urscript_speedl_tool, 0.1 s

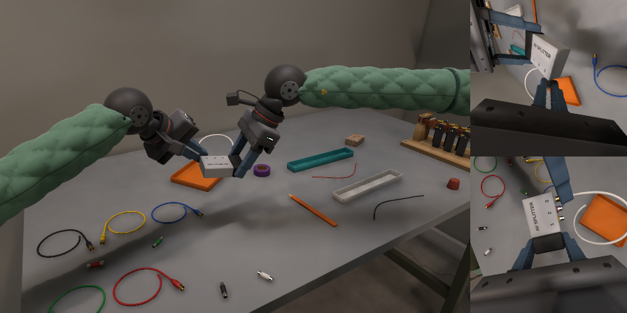R 2 344 661, -49 87 -3, -29 -13 95, 54. L -84 326 678, 55 67 50, -72 68 -12, 10. Camera 1305, 0 44 90, 100 0 0

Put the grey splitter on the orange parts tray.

speedl(in_tool([0.000, 0.000, 0.000, 0.00, 0.00, 0.00]), a=5) # right
rq_move(154) # right
speedl(in_tool([0.000, 0.000, 0.000, 0.00, 0.00, 0.00]), a=5) # left
rq_move(193) # left
